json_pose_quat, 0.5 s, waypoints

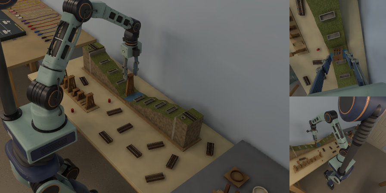R 551 102 153, 0 -1 -100, 100 1 0, 54. Base. Camera -370 -1013 1112, 54 58 -61, 76 -65 6
{"arm": {"position": [0.551, 0.102, 0.153], "rotation": [0.003, 0.705, 0.709, -0.001], "gripper": 0.054}, "base": [0.000, 0.000, 0.000]}

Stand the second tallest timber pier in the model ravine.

{"arm": {"position": [0.535, 0.126, 0.190], "rotation": [0.001, 0.705, 0.709, 0.003], "gripper": 0.053}}
